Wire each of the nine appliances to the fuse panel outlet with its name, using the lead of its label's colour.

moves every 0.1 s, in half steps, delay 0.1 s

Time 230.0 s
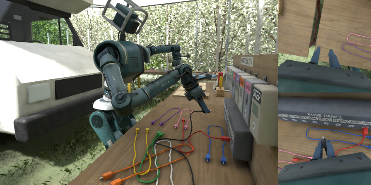C511 R577567458551586499497500400014e484551442 L581541618520598493466500406028e523489680

R492538404500540500500
R513554427500534500500
R528562449498528500500
R529554473
R524536487500504500500
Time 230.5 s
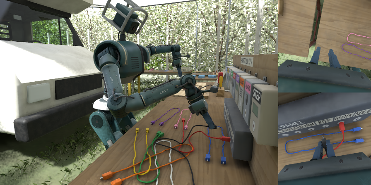C511 R579579438547586483466500406014e480552442 L581541618520598493466500406028e523489680

R512518496500500500500
R504506500
hold
hold
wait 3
R506496494
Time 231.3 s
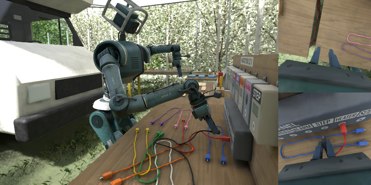C511 R581583437547586483466500406014e482553443 L581541618520598493466500406028e523489680

R510494488
R511494484
R511496484500500498500
R513498485
R516502489
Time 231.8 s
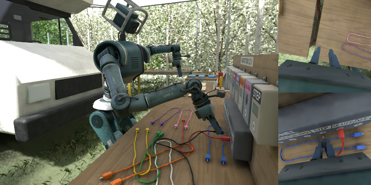C511 R584582433548586483466500406014e485552443 L581541618520598493466500406028e523489680

R518504493
R516504495
R514504495
R514504495
R512504496
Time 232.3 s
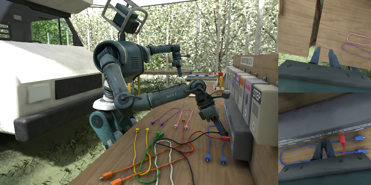C511 R587582432548586483466500406014e487552444 L580541618520598493466500406028e523489680

hold
hold
hold
R512504496498500494500
R518504493496500490500
R520504491496500488500
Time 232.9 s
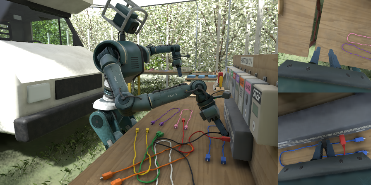C511 R588582432549585482466500406014e488552444 L580541618520598493466500406028e523489680

R522504491496498488500
R522504491498500492500
R522504491500500498500
R522504491502500504500
R522502491502500508500
